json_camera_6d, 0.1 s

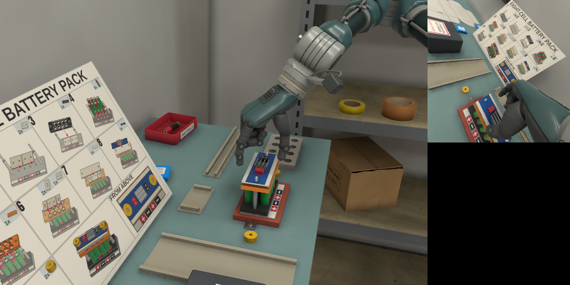R 92 27 846, 0 89 45, -97 10 -21, 46, tips 15 6 125, 15 90 126, 6 43 74, -10 40 66, -22 39 60. Base. Camera 517, 0 -90 -44
{"arm": {"position": [0.092, 0.027, 0.846], "rotation": [0.231, 0.435, -0.870, -0.973, 0.104, -0.206], "gripper": 0.046, "thumb": [0.015, 0.006, 0.125], "index": [0.015, 0.090, 0.126], "middle": [0.006, 0.043, 0.074], "ring": [-0.010, 0.040, 0.066], "little": [-0.022, 0.039, 0.060]}, "base": [0.000, 0.000, 0.000]}

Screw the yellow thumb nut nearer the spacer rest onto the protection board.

{"arm": {"position": [0.088, 0.033, 0.833], "rotation": [0.578, 0.366, -0.729, -0.816, 0.257, -0.518], "gripper": 0.031, "thumb": [0.015, 0.018, 0.125], "index": [0.015, 0.081, 0.126], "middle": [0.006, 0.043, 0.075], "ring": [-0.010, 0.041, 0.066], "little": [-0.021, 0.039, 0.060]}, "base": [0.000, 0.000, 0.000]}
